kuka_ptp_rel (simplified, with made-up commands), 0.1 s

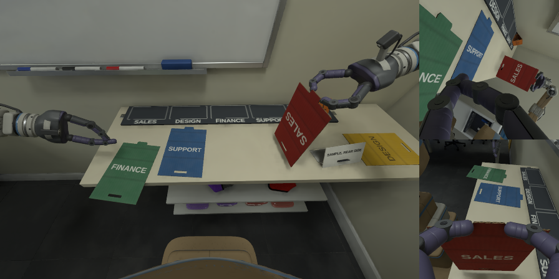R joints 114 52 -104 68 -70 73 119, 441 -260 1013, -9 90 -44, 100 10 0, 33, tips 0 -25 130, 0 24 130. L joints 55 74 -49 92 -52 44 -115, 433 307 895, 26 -88 -41, 44 -27 86, 0, tips 0 -27 136, 0 -34 156. Torso joints 374. Base. Head 0 50. Camera 113 0 1238, 64 0 -77, 0 -100 0

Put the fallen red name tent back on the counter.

R: PTP_REL {A1 -0.01, A2 0.04, A3 0.06, A4 0.06, A5 -0.02, A6 -0.05, A7 0.03}
R: GRIP(17.9)
L: SET_index({index_x 0.0, index_y 1.6, index_z -1.2})
SET_base({forward 3.3, left 0.2, turn_left 0.00})
